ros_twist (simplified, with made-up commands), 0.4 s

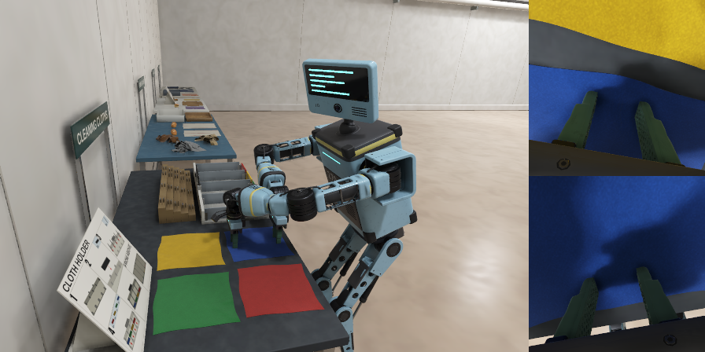R 385 31 1, 0 0 -100, 1 -100 0, 42. L 576 33 1, 0 0 -100, 1 -100 0, 41. Base. Camera 773 1220 743, -24 -91 -34, -97 25 4

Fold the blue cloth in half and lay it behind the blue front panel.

right_twist: {linear: {x: 0.000, y: 0.001, z: 0.000}, angular: {x: 0.00, y: 0.00, z: 0.00}}
right_gripper: {position: 0.037}
left_twist: {linear: {x: 0.000, y: 0.001, z: 0.000}, angular: {x: -0.01, y: 0.01, z: 0.00}}
left_gripper: {position: 0.036}
cmd_vel: {linear: {x: 0.000, y: 0.000}, angular: {z: 0.000}}
